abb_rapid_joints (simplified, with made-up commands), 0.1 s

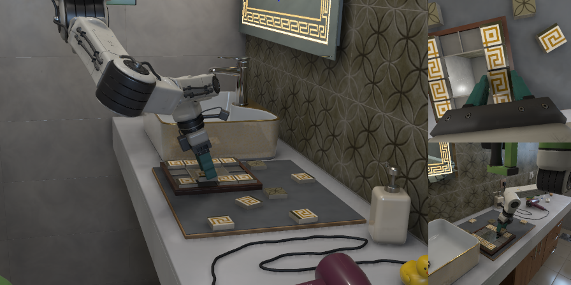R joints 79 76 -114 135 -134 73 58, 642 -41 864, 34 3 -94, 10 -100 0, 49. Torso joints 448. Base. Camera 422 -1474 1349, 16 95 -27, 99 -15 3
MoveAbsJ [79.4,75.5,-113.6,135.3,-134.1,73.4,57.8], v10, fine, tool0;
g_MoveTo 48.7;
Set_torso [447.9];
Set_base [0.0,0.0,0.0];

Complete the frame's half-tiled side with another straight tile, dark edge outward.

MoveAbsJ [80.0,75.0,-115.0,134.3,-135.3,71.7,56.8], v60, fine, tool0;
g_MoveTo 38.7;
